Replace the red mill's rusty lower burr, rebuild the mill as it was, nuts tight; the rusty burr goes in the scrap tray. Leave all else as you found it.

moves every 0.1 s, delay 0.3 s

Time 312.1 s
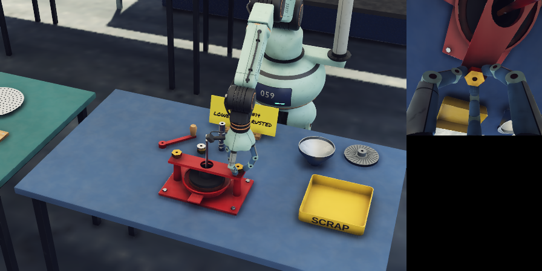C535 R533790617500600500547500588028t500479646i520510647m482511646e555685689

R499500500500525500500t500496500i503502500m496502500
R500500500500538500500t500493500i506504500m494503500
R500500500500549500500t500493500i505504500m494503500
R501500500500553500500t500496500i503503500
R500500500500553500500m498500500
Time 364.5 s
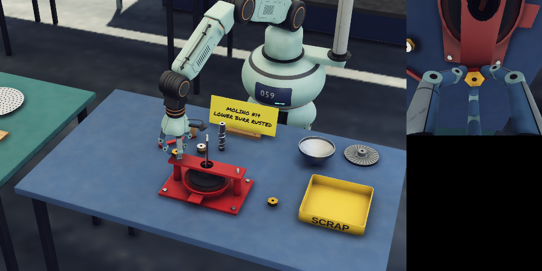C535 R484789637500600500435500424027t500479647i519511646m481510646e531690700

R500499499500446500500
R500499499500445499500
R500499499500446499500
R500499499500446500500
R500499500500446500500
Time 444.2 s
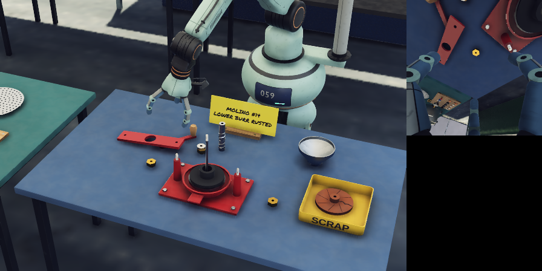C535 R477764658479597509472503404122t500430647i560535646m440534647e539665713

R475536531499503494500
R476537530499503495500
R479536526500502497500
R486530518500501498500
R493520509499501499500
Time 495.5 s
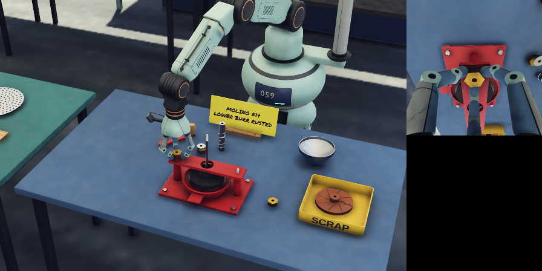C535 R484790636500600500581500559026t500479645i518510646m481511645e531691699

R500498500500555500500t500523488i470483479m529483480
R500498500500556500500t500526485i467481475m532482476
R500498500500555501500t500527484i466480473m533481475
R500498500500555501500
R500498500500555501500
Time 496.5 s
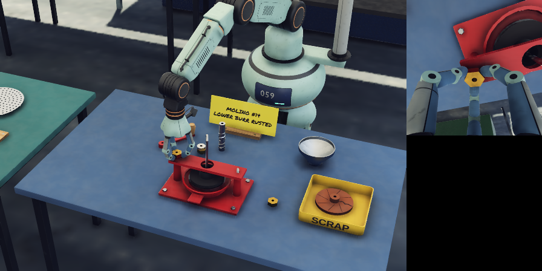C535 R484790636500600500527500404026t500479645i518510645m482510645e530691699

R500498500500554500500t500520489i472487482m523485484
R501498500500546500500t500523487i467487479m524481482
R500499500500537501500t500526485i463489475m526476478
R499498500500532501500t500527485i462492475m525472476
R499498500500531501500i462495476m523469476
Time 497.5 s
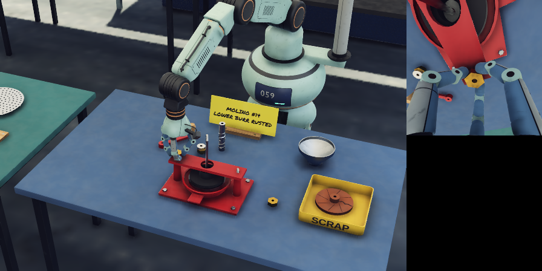C535 R484791636500600500403500475025t500480644i520499644m489519644e531691699

Rt501526485i460504477m519461474
Rt501520489i467502483m521469478
R499498501500499500500t500507497i488499496m507488495
R499498501500496500500t500499500i501500500m499501500
R499498501500487500500t500497500i502502500m497501500
R499498501500477500500t500496500i503503500m496502500
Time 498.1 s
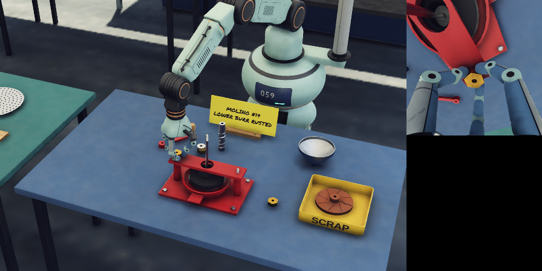C535 R484791636500600500401500485025t500480644i519500644m489518644e531691699

R499499501500468500500t500493501i507508501m491501501
R500500501500461500500t500492501i508510501m489498502
R500501500500459499500t500496501i503513501m490496502
R500500499500462499500i500509501m494496501
R500500500500476500500i498505501
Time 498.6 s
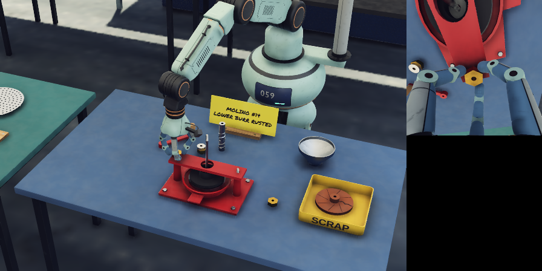C535 R484790636500600500411500454034t500474645i524502645m485520645e531690699

hold
Ri499500500m499499500
hold
Rt500505500i494497500m504497500
Rt500511500i489495500m510494500
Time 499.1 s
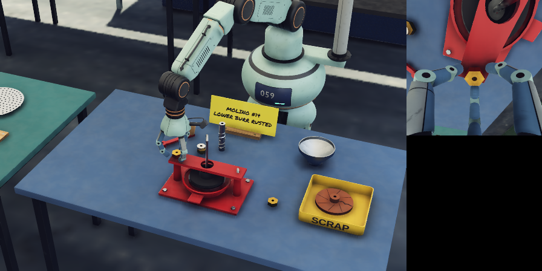C535 R484790637500600500446500416044t500470646i527515647m475516646e531690699

Rt500511500i489495500
Rt500502500i496498499m503498499
Rt500511495i484491491m515491492
Rt500522487i471483479m528484480
R500500500500501500500t500529482i464479471m535480472
R500499500500506500500t500528483i465480472
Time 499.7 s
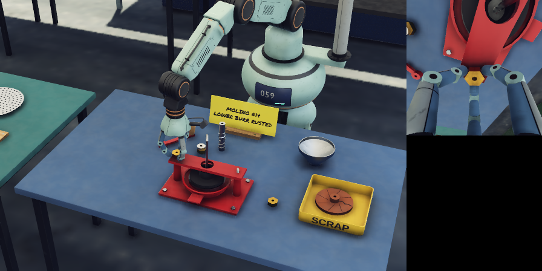C535 R484790637500600500446500416029t500478647i520512648m480511647e531690699

R500499500500512500500m534481474
R500499499500521500500m533481475
R501499499500529500500
R501499499500532501500
R501499498500531501500i460486473m526477477
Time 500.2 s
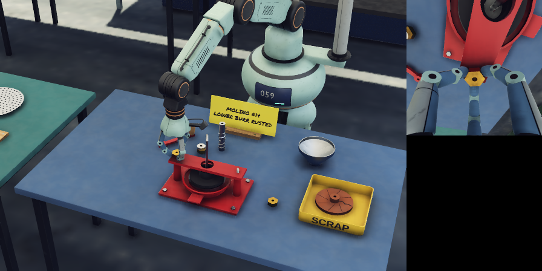C535 R484790637500600500439500421025t500480645i519510646m483510645e530691699

R502499496499521500500i457489472m522475478
Ri456492472m520474479
R500499498i458493473m523471477
Ri461494474m526470475
Rt500521489i469492481m524478481
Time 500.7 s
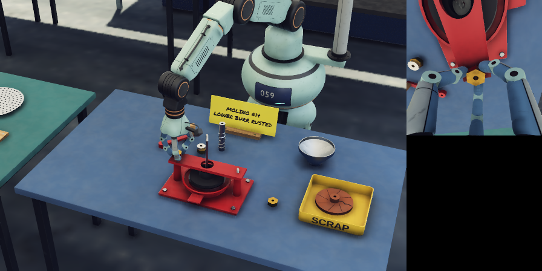C535 R484790637500600500409500459026t500480645i522503645m488515644e530690700

R499498500t500507497i489498496m508491496
Rt500499500i501500500m499500500
R499498500t500497500i502502500m497501500
R500497500t500496500i503503500m496502500
R500495500t500493500i506508500m491501501
R500492500t500493501i505510501m492500502
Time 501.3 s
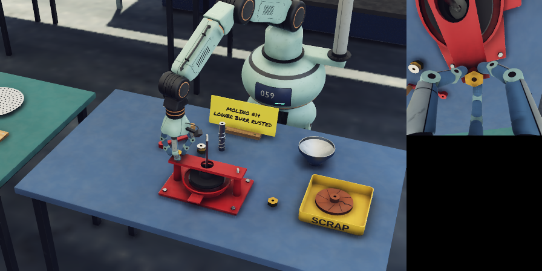C535 R484790636500600500408500460029t500478646i522503646m485516645e530690699

R500483500t500496501i502508501m493498501
R501472500501499500500i500505501
R502460500501492500500m498499500
R505450498500485500500
R512448495500478500500
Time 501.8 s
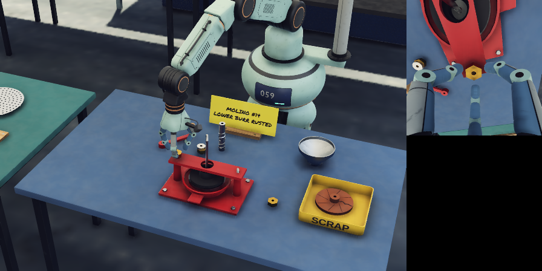C535 R484784636500600500408500460043t500470646i527513646m476516646e531688700

R521451492500473500500
R531463487501470500500
R540474484501467500500i500501500
R545490482500465499500
R548500481500464499500
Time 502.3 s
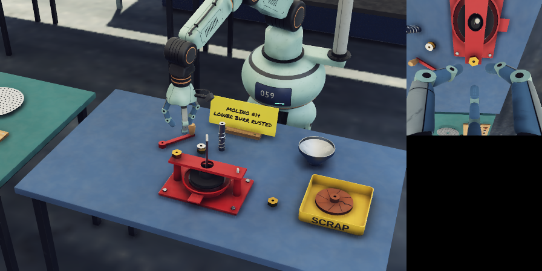C535 R491758634499600500429499429044t500470646i526514647m475515646e537676704

R547509481500463499500
R546515482500462500500
R544520482500461500500
R543523483500462499500
R541526484500462499500
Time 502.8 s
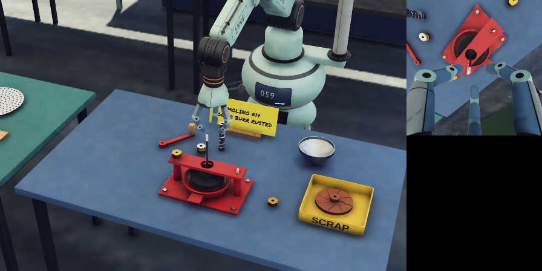C535 R515756624500600500489500401044t500470646i526515647m475515646e549671701

R541528484500462500500
R539530485500463500500
R538533485500464499500
R536535485500467499500
R536538486500469500500
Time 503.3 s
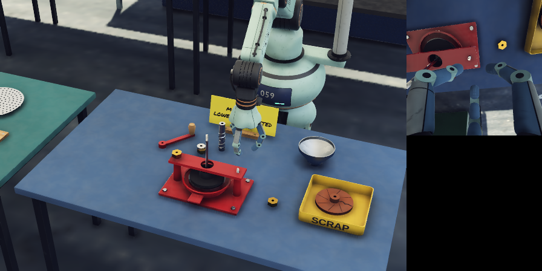C535 R539770615499600500558500418044t500470646i526515647m475515646e559675694

R532540488500472500500
R528541489500476500500
R517533493499484500500
R509524497499491499500
R503511499499496499500
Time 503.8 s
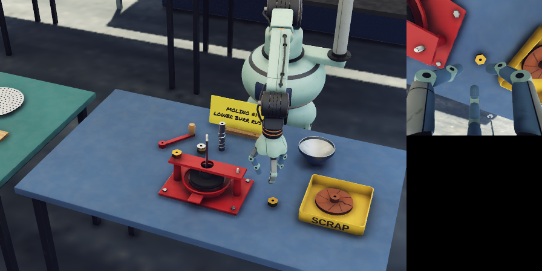C535 R558791608500600501593501464044t500470646i526515647m475515646e567688685

hold
hold
R500500500
R500501500
R500506500
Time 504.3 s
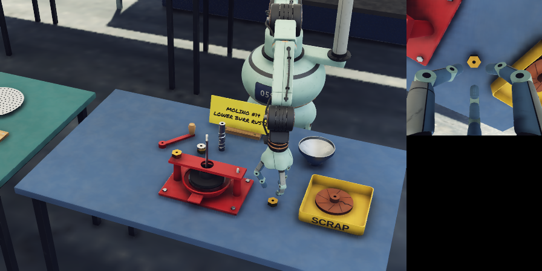C535 R561799606500600500597500476044t500470646i526515647m475515646e569695682

R499512501
R499519501
R500525501500499500500
R500525500
R500522500
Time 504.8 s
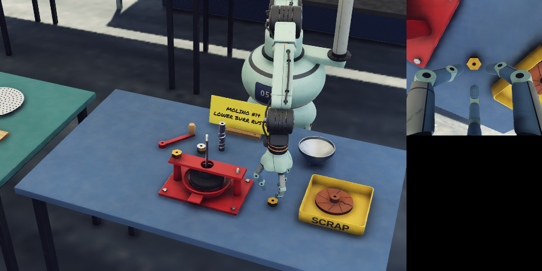C535 R561803606500600500597500476044t500470646i526515647m475515646e569696681

R500516501
R500512501
hold
hold
R500500500
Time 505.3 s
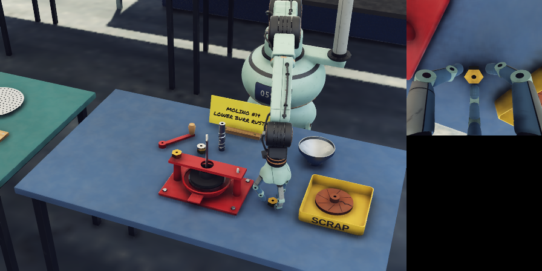C535 R561814607500600500597500477044t500470646i526515647m475515646e569704679

hold
Rt500506500i495497500m504497500
Rt500512500i489494500m510494500
Rt500512500i489494500m510494500
Rt500502499i496498499m503498499
Rt500504497i494496496m507495496
Rt500508495i489493493m512492493
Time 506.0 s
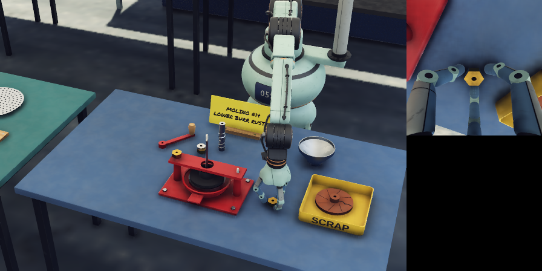C535 R561815607500600500597500477035t500475647i523513647m478513647e569705679

R500499500t500510495i488493493m513492493
R500496500m512493494
R500491500t500507497i492495496m509495496
R499481500500497500500
R498470501500492500500m509494496
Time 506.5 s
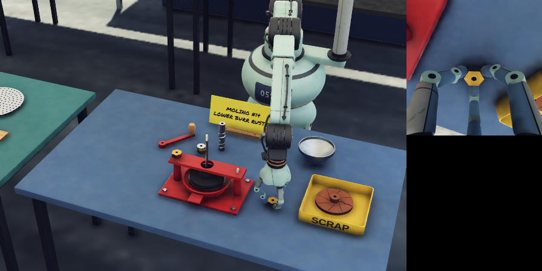C535 R561815607500600500597500477028t500478646i519511646m481511646e569705679

R494461502500480500500t500508497i491495496m510494495
R488455504501469500500t500509496i489494495m511493494
R480459507501462500500t500511496i488493494m513492494
R474465509500458500500t500511495i487492493m513491493
R469472511500457500500
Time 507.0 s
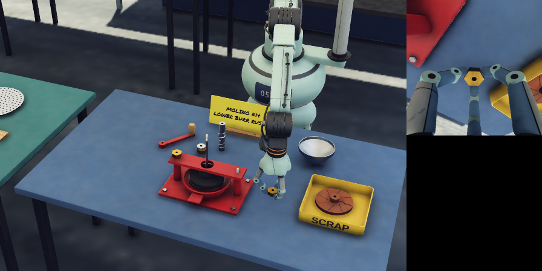C535 R560803607500600499600500492028t500478646i519511646m481511646e568696682

R465477512501458500500
R461485513501461500500
R460491513500465500500
R470500511500476500500
R481505507501486500500
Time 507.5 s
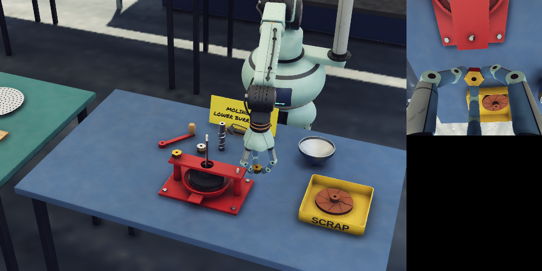C535 R545785612500600500577500563027t500478645i518511645m481511646e562684688

R492505503
hold
hold
R500500500
R500500500499500500500
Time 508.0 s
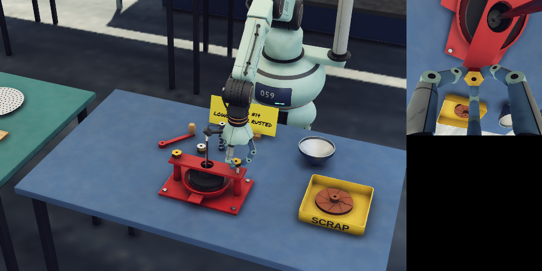C535 R531784617500600501547499588027t500478645i518511645m481511646e555683691

R501502500
R503504501499500500500i488492494
R504505501
R504503500
R504504500
R503504500
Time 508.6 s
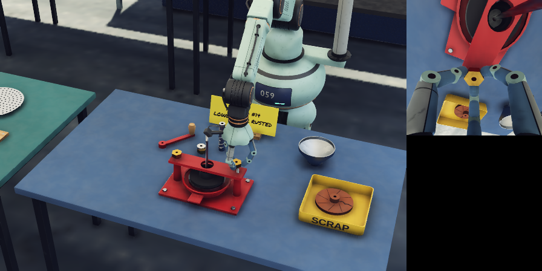C535 R532785617500600499547501588027t500478645i518511645m481511646e555683691

R501504500
R499504500
R498504500
R499504500
R500503500
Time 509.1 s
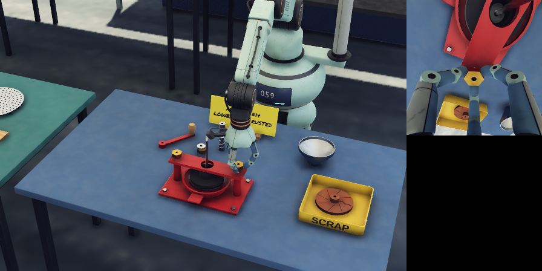C535 R533787617500600499547501588027t500478645i519510645m481511645e556683690

hold
hold
R500501500500509500500
R499501500500521500500
R499501500501536500500
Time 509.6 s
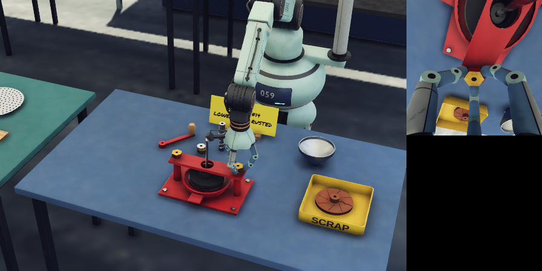C535 R533789617500600499547501588027t500479645i518511645m481511645e555684690

R499501500501548500500i488492495m513490493
R500501500500554500500
R500501500500555500500
R499501500501556500500
R499501500501555500500
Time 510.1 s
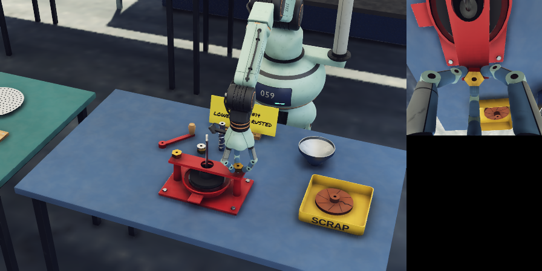C535 R533789617500600500589500546027t500479645i519510646m481511645e555684690

R499501501500555501500
R500501501500556501500
R500501501500556500500
R500501501500555500500
R500501501500556500500
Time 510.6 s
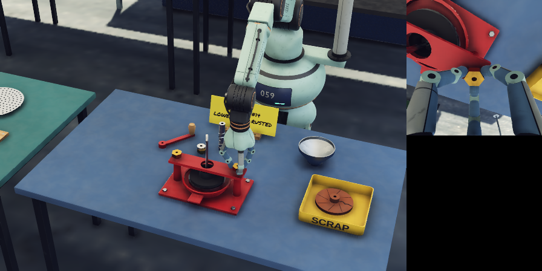C535 R533789617500600500585500448027t500479645i519510646m481511645e555685690

R500501501500555500500
R500501501500555500500
R500501501500554500500
R500501500500554501500
R500501500500555501500
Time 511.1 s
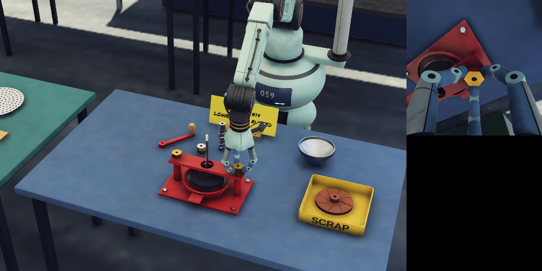C535 R533789617500600500499500400027t500479645i519510646m481511645e555684690

R500501500500555500500i488492494m512489493
R500501500500556500500
R500501500500556500500
R501501500500555500500
R501501500500554500500
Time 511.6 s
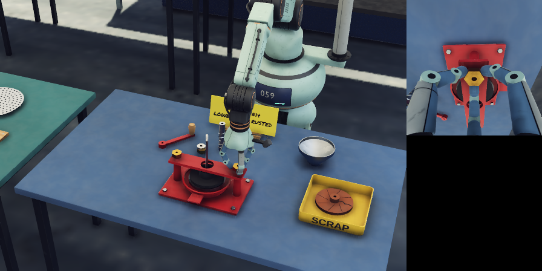C535 R533789617500600500414500448027t500478645i519510646m481511645e555685690

R501501500500555501500
R500501500500555501500
R500501500500555500500
R500501500500555500500
R500501499500555501500
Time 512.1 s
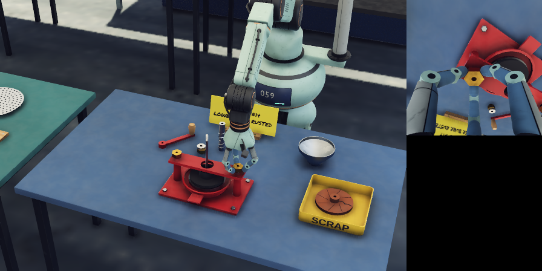C535 R533789617500600500412500547027t500478645i519510646m481510645e555685690

R500501499500555501500
R500501499500551500500
R500501499500532500500
R500501500500511500500
hold
